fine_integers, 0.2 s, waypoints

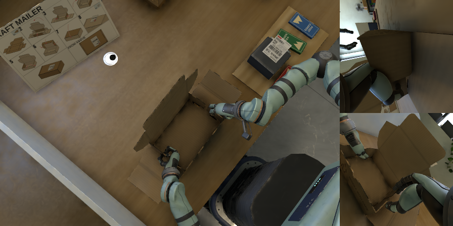R 445 -73 149, 2 -1 -100, 95 30 2, 32, tips 12 17 104, 18 62 105, 3 62 105. L 526 154 27, 76 2 -65, -3 100 1, 0, tips 13 -28 90, 17 -40 89, 5 -41 55. Base. Camera 413 255 1422, 13 -17 -98, -77 -64 0
44501,-7253,14920,18435,25163,138,3210,1246,1713,10427,1804,6187,10500,327,6179,10510,52582,15377,2661,-247,22817,217,0,1283,-2782,8980,1667,-3989,8933,537,-4059,5516,0,0,0

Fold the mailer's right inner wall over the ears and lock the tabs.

46109,-12051,15072,17640,25458,-88,3211,1258,1688,10429,1804,6194,10498,338,6147,10522,52566,15221,1841,-186,22502,96,10,1711,-4611,8010,1939,-3010,8239,531,-3864,5544,9,-3,-1
